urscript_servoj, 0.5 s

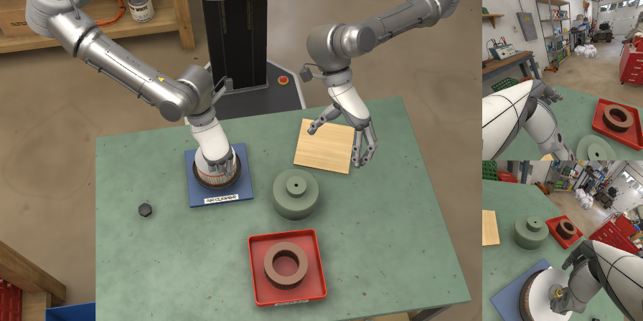R joints 100 59 -101 96 -94 49 -133, 644 -148 130, -13 -4 -99, 96 25 -14, 42, tips 12 10 134, 16 88 135, 6 47 80, -11 43 71. L joints 82 50 -57 96 -128 89 -70, 721 110 238, 31 -34 -89, -73 -68 0, 104, tips 8 15 130, 24 -113 135, 7 -118 133, -11 -118 128. Torso joints 692. Base. Camera 1233 -156 1236, -46 5 -89, 17 98 -4
servoj([1.7533, 1.0295, -1.7704, 1.6708, -1.6480, 0.8585, -2.3161]) # right
rq_move(153) # right
set_thumb([0.012, 0.010, 0.134]) # right
set_index([0.016, 0.088, 0.135]) # right
set_middle([0.006, 0.047, 0.080]) # right
set_ring([-0.011, 0.043, 0.071]) # right
servoj([1.4330, 0.8713, -0.9913, 1.6689, -2.2425, 1.5615, -1.2274]) # left
rq_move(0) # left
set_thumb([0.008, 0.015, 0.130]) # left
set_index([0.024, -0.113, 0.135]) # left
set_middle([0.007, -0.118, 0.133]) # left
set_ring([-0.011, -0.118, 0.128]) # left
set_torso([0.692])
set_base([0.000, 0.000, 0.0000])

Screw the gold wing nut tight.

servoj([1.7651, 1.0710, -1.7795, 1.7404, -1.7140, 0.8126, -2.2728]) # right
rq_move(157) # right
set_thumb([0.012, 0.013, 0.134]) # right
set_index([0.016, 0.088, 0.136]) # right
servoj([1.4329, 0.8709, -0.9915, 1.6672, -2.2427, 1.5607, -1.2284]) # left
set_index([0.025, -0.118, 0.132]) # left
set_middle([0.007, -0.117, 0.133]) # left
set_base([0.000, 0.000, 0.0006])
